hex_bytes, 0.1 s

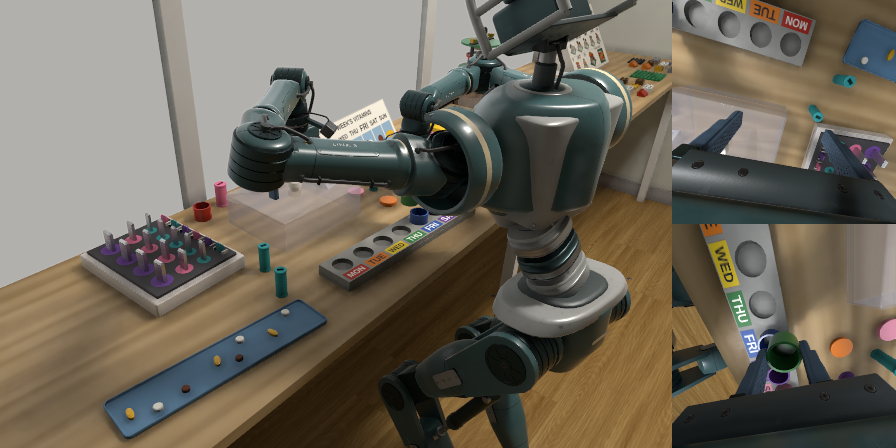R 178 585 1178, 0 100 2, -74 -1 67, 42. L -84 503 1049, 1 100 0, -67 1 -74, 110. Base. Camera 685, 0 50 87, 100 0 0

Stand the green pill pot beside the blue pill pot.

8BA7B681A800800800B65800800800800800800000800800800
